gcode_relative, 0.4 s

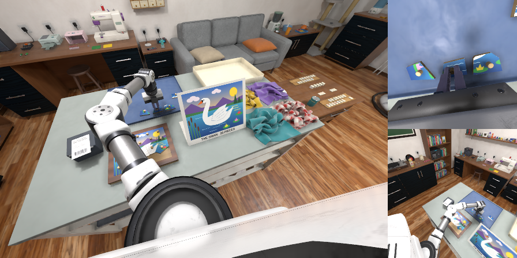R 890 92 27, 0 0 -100, 19 -98 0, 10. Base. Camera 243 -16 612, 59 -13 -80, -21 -98 0

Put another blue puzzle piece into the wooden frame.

G91 G1 X-31.8 Y12.4 Z36.2 A0.0 B0.0 C0.0 S0.3
